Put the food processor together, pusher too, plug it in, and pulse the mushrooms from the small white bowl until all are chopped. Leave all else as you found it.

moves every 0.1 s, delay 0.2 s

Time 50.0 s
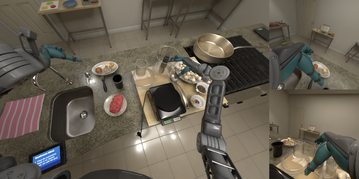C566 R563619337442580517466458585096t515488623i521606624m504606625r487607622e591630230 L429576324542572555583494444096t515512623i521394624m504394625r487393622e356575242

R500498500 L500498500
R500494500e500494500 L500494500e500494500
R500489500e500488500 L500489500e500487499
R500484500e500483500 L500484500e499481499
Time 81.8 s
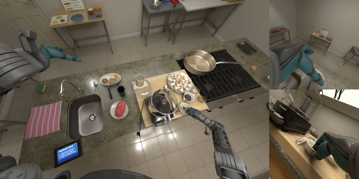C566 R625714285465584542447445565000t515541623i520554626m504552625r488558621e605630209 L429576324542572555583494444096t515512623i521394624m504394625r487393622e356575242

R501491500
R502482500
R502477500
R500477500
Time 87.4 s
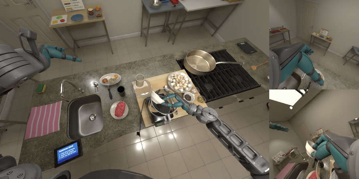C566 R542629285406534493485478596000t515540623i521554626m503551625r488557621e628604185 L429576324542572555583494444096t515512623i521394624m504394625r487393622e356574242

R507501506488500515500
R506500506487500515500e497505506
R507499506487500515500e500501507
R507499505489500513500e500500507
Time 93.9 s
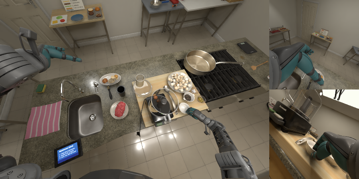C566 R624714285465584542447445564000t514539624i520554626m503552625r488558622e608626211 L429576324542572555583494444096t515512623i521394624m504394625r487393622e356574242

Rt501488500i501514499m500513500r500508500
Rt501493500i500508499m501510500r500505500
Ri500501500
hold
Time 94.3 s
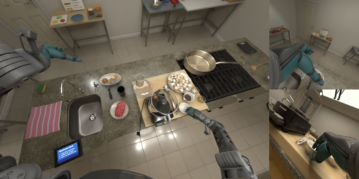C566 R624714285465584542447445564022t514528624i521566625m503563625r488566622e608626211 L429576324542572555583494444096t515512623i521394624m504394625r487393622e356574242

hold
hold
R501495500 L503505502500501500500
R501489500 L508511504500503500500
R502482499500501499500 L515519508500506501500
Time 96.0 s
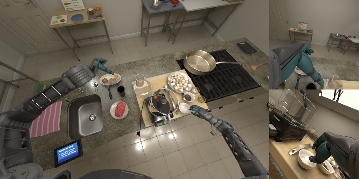C566 R624698285465584542447445565026t515526624i521567625m504568625r488568622e620616192 L461618341559575531549498413096t515512623i521394624m504394625r487393622e371603254

L530541518500513501500e523518512
L530542518500513501500e524516513
L530542518500513501500e526514514
L530541519500513501500e528512515
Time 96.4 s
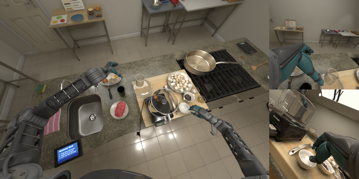C566 R624698285465584542447445565026t515526624i521567625m504568625r488568622e620616192 L475636348562576519531499405096t515512623i521394624m504394625r487393622e380612259

L531541519500512501500e530509517
L530541519501512502500
L529540518501512502500
L526536516500511501500
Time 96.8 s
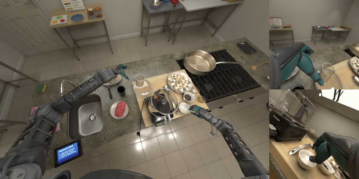C566 R624698285465584542447445565026t515526624i521567625m504568625r488568622e620616192 L489655355563577507512499401096t515512623i521394624m504394625r487393622e393617266

L522530514500509501500
L515521511500507501500
L510513507500504500500
L504506504
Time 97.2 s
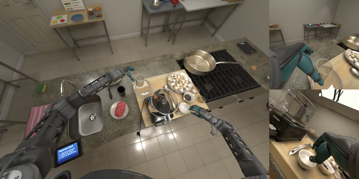C566 R624698285465584542447445565026t515526624i521567625m504568625r488568622e620616192 L500670361562579497495500400096t515512623i521394624m504394625r487393622e406618273

L501502501500500500500
L499500501
hold
hold
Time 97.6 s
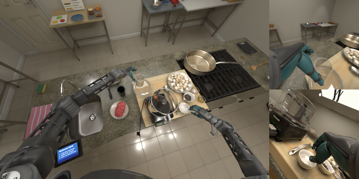C566 R624698285465584542447445565026t515526624i521567625m504568625r488568622e620616192 L503674362562579494491500400096t515512623i521394624m504394625r487393622e411618275

hold
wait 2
L505505500
L511512500
L519519500
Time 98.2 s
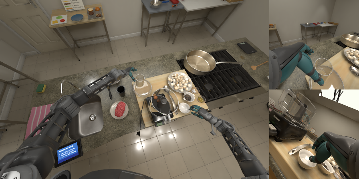C566 R624698285465584542447445565026t515526624i521567625m504568625r488568622e620616192 L503674363561579494491500400096t515512623i521394624m504394625r487393622e411618275

L522524499
L522526499
L519525498
L514518499
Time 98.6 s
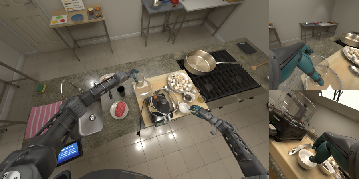C566 R624698285465584542447445565026t515526624i521567625m504568625r488568622e620616192 L511682362562579494491500400096t515512623i521394624m504394625r487393622e419620275

L509511500
L503506500
hold
hold
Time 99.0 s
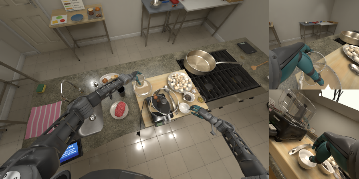C566 R624698285465584542447445565026t515526624i521567625m504568625r488568622e620616192 L516689362562579494491500400096t515512623i521394624m504394625r487393622e428622275

hold
hold
Li500502501
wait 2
Li500501500m500512500r500512500
hold
Lm500512500r500511500
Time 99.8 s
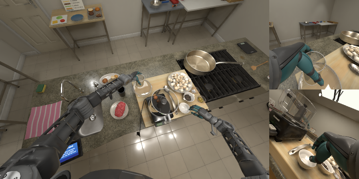C565 R624698285465584542447445565026t515526624i521567625m504568625r488568622e620616192 L516689362561579495491500400096t515512623i522394624m504394625r487393622e428622275

L501500500i499501501m500502500r500505500
Lt500488503i499511503m500503500r500501500
Lt500474505i499518504m500506500
Lt501465504i500522503m500509500
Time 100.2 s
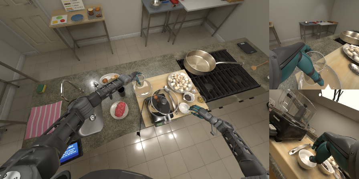C566 R624698285465584542447445565026t515526624i521567625m504568625r488568622e620616192 L516689362561579495491500400096t515513623i521395624m504404625r488406622e429622275

Lm500510500
Lt501471503m500511500
Lm500512500r500501500
Lr500502500
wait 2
L500494501r500506500
L500486501e492495503
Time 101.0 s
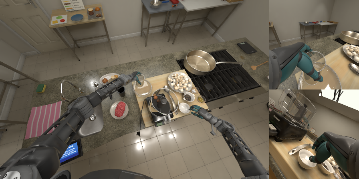C566 R624698285465584542447445565026t515526624i521567625m504568625r488568622e620616192 L516689362561579494491500400086t515504625i521402626m504404625r487406621e429622275

L501473501t500474502r500504501
L501461500500501500500r501501501
L501452498r501502501
L502446497m501513499r501505500
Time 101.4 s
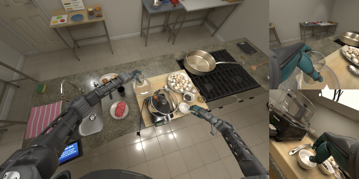C566 R624698285465584542447445565026t515526624i521567625m504568625r488568622e620616192 L517682362561579495491500400085t515503625i521402626m504404625r487406622e426621276

L503443496e483487507
L504443495e485485508
L503443494e488484509
L504444493e491484508
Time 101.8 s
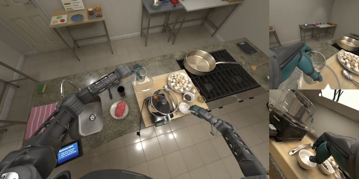C566 R624698285465584542447445565026t515526624i521567625m504568625r488568622e620616192 L517659360561579494491500400084t514503625i522403626m504404625r488407622e417617278

L504443494t502476503i499515503r500504500e494483509
L504444494e496482510
L504443494e498481511
L504444493t502473503m500511500r500502500e500481511
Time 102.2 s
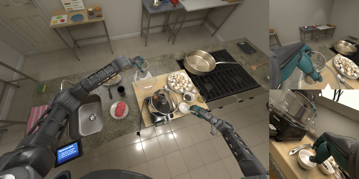C566 R625698285465584542447445565026t515526624i521567625m504568625r488568622e620616192 L519636357561579494490500400087t514505625i522401626m504405625r488407622e413610281

L504447492e501481510
L506451489e503482509
L510461482
L514474473
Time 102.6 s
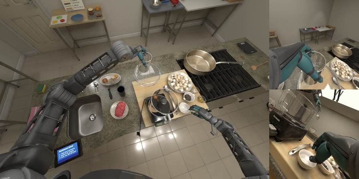C566 R624698285465584542447445565026t515526624i521567625m504568625r488568622e621616192 L520612354561579494490500400088t515505625i522400626m504405626r487407621e413602286

L519488464
L523498457
L525505453
L525508451e511509498
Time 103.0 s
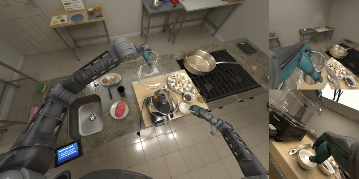C566 R624698285465584542447445565026t515526624i521567625m504568625r488568622e620616192 L527603341561579494490500400088t515505625i522400626m504404626r487407621e415599287

L526508451e514509499
L525509452e517509499
L523510454e518510498
L520511459t502474503i498519503r501503501e518510497
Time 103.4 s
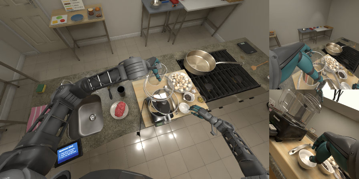C566 R624698285465584542447445565026t515526624i521567625m504568625r488568622e620616192 L537606320561579494490500400088t515505625i522400626m504404626r487407621e420603286

L516511469e514509497
L511511479
L506509489
L502507496
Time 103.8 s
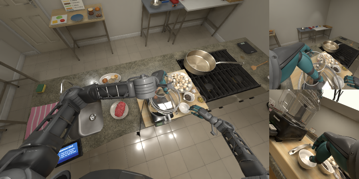C566 R624698285465584542447445565026t515526624i521567625m504568625r488568622e620616192 L545611304561579494490500400088t516505625i521400626m504405626r487407622e427608285

L500503500t500474503i499518503m501511500r500503500
hold
hold
hold
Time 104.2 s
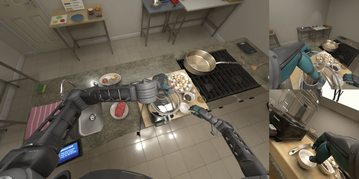C566 R624698285465584542447445565026t515526624i521567625m504568625r488568622e620616192 L546614302561579494490500401089t515506625i521400626m504405626r487407622e428609284

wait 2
L501501500
L501503500500500499500
L502505500
L502505500500500499500
L502505500
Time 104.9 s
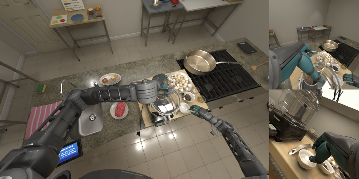C566 R624698285465584542447445565026t515526624i521567625m504568625r488568622e620616192 L546615302561579494490500401089t515506625i521400626m504405626r487407622e428610284

L502504500501500499500
L502504500
L501505500
L500505500
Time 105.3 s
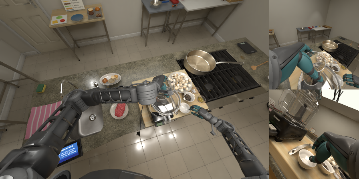C566 R624698285465584542447445565026t515526624i521567625m504568625r488568622e620616192 L547617302562578495490501401089t515506625i521400626m504405626r487407622e428611283

L499505501t500475503r501504500
L500506501
L500506500
L500505499
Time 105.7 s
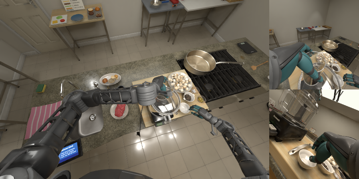C566 R624698285465584542447445565026t515526624i521567625m504568625r488568622e620616192 L547619303562578495490501401089t515506625i521400626m504405626r487407622e427612282

L500505500
L500504499
L500504499
L500499500
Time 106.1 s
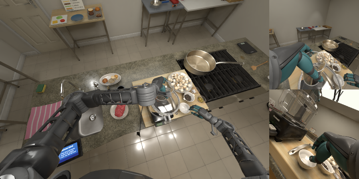C565 R624698285465584542447445565026t515526624i521567625m504568625r488568622e621616192 L547621303562578495490501400089t516506625i521400626m504405626r487407622e427613282

hold
hold
Lt498475503
hold
hold
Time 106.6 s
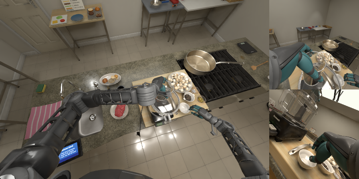C566 R624698285465584542447445565026t515526624i521567625m504568625r488568622e620616192 L547621303562578495490501400089t516506625i521400626m504405626r487407622e427613282

L503501501500502500500
L503502502500504499500
L501502503500505499500
L500502503500506500500
L500502502500506500500
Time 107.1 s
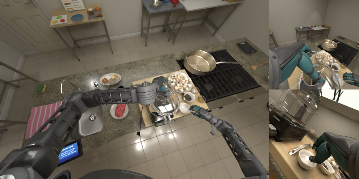C566 R624698285465584542447445565026t515526624i521567625m504568625r488568622e621616192 L547621303563578492487501401089t515507625i521400626m504405626r487407622e427613282

L501501500500506500500t497475503i500517503r500502501
L503501499500506500500
L505501499500506500500r500504500
L505502502499509499500r500503500
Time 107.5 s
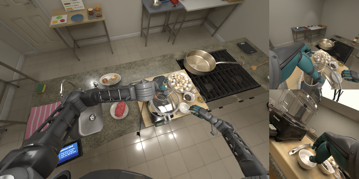C566 R624698285465584542447445565026t515526624i521567625m504568625r488568622e620616192 L548621303561578488480501402089t516506625i521400626m504405626r487407622e425612282

L505502504499513499500
L506502504500515500500
L507502504500517500500
L509501503500518500500
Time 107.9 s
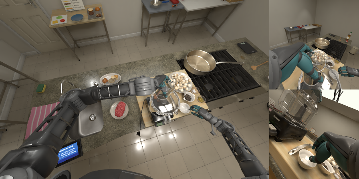C566 R624698285465584542447445565026t515526624i521567625m504568625r488568622e620616192 L549621304559578480467501406089t515506625i521400626m504405626r487407622e424611283

L509501503500518500500e502487507
L508502503499517499500t496475503r501503500e504488507
L509501502499516499500t493474503i501515502m502509500r501501500
L500499500500498500500t489473502r501499500
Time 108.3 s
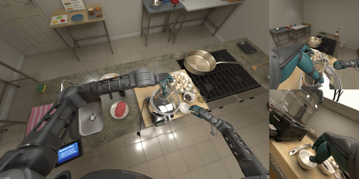C566 R624698285465584542447445565026t515526624i521567625m504568625r488568622e621616192 L551622305553578468447501415090t519508624i519401626m503406626r487409622e424606286

Lt486473502i503513502m502507500r501498500
Li503510502r500501500
Lt494475502i502512502m501510499r500505500
hold
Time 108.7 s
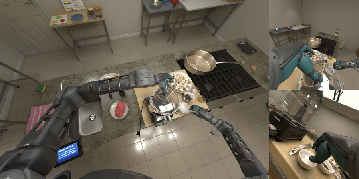C566 R624697285465584542447445565026t515526624i521567625m504568625r488568622e621616192 L552621304554578469448502415086t514505624i520403626m504406626r488407622e424605286

hold
L501498503500504500500
L503497503500508500500
L503495504500508500500
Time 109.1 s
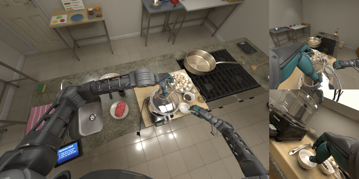C566 R624698285465584542447445565026t515526624i521567625m504568625r488568622e621616192 L552621304554578468448501415086t514505624i520403626m504406626r487408622e424605286

L503493504t494475503m501509500r500501501
L503492503
hold
L503493503500505499500t493473503i502510502m501508500r501502500
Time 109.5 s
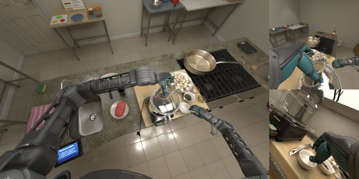C566 R624698284465584542447445565026t515526624i521567625m504568625r488568622e621616192 L552621304552579466444501417088t515508624i520404626m504407626r487408622e425604287

hold
Lt494475503i502509502
L502494503500501500500t497488502i501505501m501504500r500501500
L500496502500497500500t500501500i500501500m501500500r500499500
L499497502500497500500t501503499i500499500m500497500r500497500
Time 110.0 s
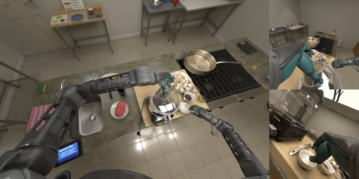C566 R624698284465584542447445565026t515526624i521567625m504568625r488568622e621616192 L552621304552579466444502417089t515508624i520403626m503406626r487408622e424604287

L499497501500499500500t502504499i500496500m500495500r500496500
Li500494499m500489500r500492500
Lt501501500i501494499r500492500
Lt500499500r501492499
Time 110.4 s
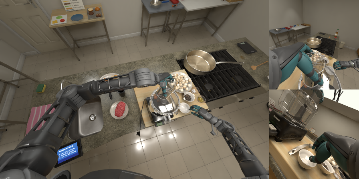C566 R624698285465584542447445565026t515526624i521567625m504568625r488568622e621616192 L552620305554579470448502414096t515512623i520401626m503404626r487405622e424605286

Lm501498499r501494499
L500500501
hold
hold
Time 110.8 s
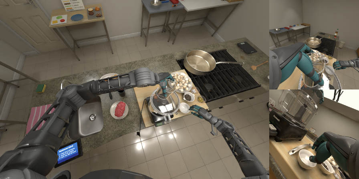C566 R624698285465584542447445565026t515526624i521567625m504568625r488568622e620616192 L552620305554579469448502415096t515512623i521396625m504394626r487395622e424605286

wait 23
L499500500
L496496501
L492490504
L486481508
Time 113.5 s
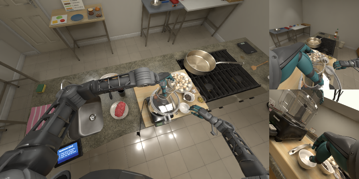C566 R624697285465584542447445565026t515526624i521567625m504568625r488568622e620616192 L551620305553579469448502415096t515512623i521396625m504394625r488394622e424605286

L480476510499499500500
L473480512499498500500
L468490513500496500500
L464505513500494499500
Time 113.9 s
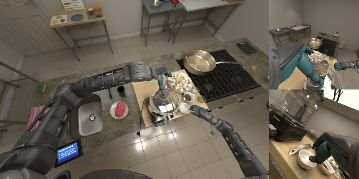C566 R624697285465584542447445565026t515526624i521567625m504568625r488568622e621616192 L545612308554578469449501414096t515512623i521396625m504394625r488394622e420602287

L462520512500492499500
L461532510499491499500
L460537510499490500500e464510477
L460539510500490500500e465508475
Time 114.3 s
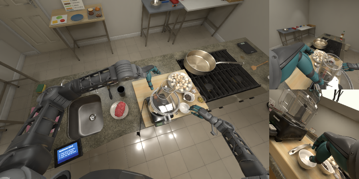C566 R624697285465584542447445565026t515526624i521567625m504568625r488568622e621616192 L529616314558578475457502410096t515512623i521396625m504394625r488394622e407603283

L460539510500489499500e468508474
L460540509499489499500
L460539509499490499500
L461538510500490499500
